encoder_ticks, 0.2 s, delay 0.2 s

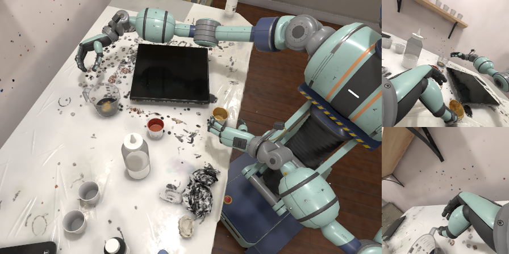R joints 33 57 6 43 102 -57 6, 597 -669 126, 56 70 -44, 77 -64 -3, 26, tips 15 26 124, 21 67 125, 4 67 126, -12 68 122. L joints 63 19 -87 118 37 -32 98, 337 -209 125, -46 -73 -50, -84 55 -3, 80, tips 15 1 124, 23 -94 126, 6 -94 125, -10 -40 66. Torso joints 301. Camera 776 78 849, -38 -39 -84, -79 60 8
2419,2701,2116,2539,3205,1401,2118,26,15,26,124,21,67,125,4,67,126,-12,68,122,2763,2266,1057,3387,2471,1686,3162,80,15,1,124,23,-94,126,6,-94,125,-10,-40,66,301

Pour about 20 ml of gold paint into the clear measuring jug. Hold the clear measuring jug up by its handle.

2418,2707,2118,2543,3205,1395,2125,26,15,27,124,22,68,125,4,68,125,-12,68,122,2774,2269,1059,3391,2484,1685,3161,80,15,1,124,23,-94,126,6,-94,125,-10,-40,66,301
